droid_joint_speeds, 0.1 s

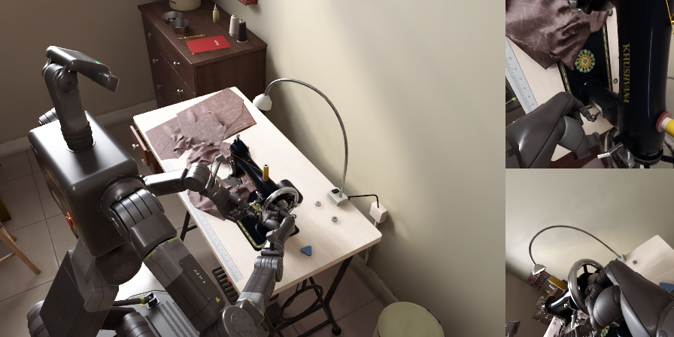R joints 6 65 -41 105 41 23 102, 433 -218 954, 26 97 0, 97 -26 0, 0, tips 21 44 80, 18 46 124, 6 44 75, -10 40 66, -22 38 60. L joints 17 -1 -49 105 9 -72 157, 408 -158 891, 41 -89 -21, -22 -32 92, 13, tips 15 -27 124, 15 -67 125, 6 -43 74, -10 -40 66, -21 -39 60. Torso joints 338. Base. Camera -204 -904 1967, 47 57 -67, 77 -63 0

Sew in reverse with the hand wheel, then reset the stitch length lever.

[0.57, -0.36, -0.53, -0.81, -0.44, 0.30, 0.42, 1.00, 0.000, 0.000, 0.000, 0.000, 0.000, 0.000, 0.000, 0.000, 0.000, 0.000, 0.000, 0.000, 0.000, 0.000, 0.000, 0.00, 0.00, 0.00, 0.00, 0.00, 0.00, 0.00, 1.00, 0.000, 0.000, 0.000, -0.001, 0.000, 0.012, 0.000, 0.000, 0.000, 0.000, 0.000, 0.000, 0.000, 0.000, 0.000, 0.000, 0.000, 0.000, 0.00]
